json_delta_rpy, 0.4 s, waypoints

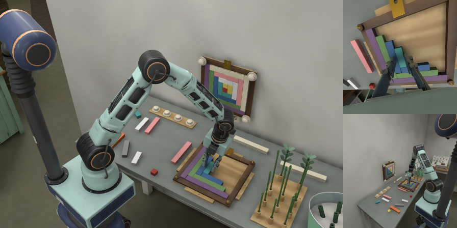R 430 -201 45, -3 18 -98, 18 -97 -18, 31. Base. Camera -401 -804 1205, 54 53 -65, 68 -73 -3

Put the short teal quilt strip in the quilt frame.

{"arm": {"position": {"x": 0.3, "y": -3.5, "z": 14.2}, "rotation": {"roll": 0.0, "pitch": 0.1, "yaw": 0.0}}, "base": {"forward": 0.0, "left": -0.2, "turn_left": 0.0}}
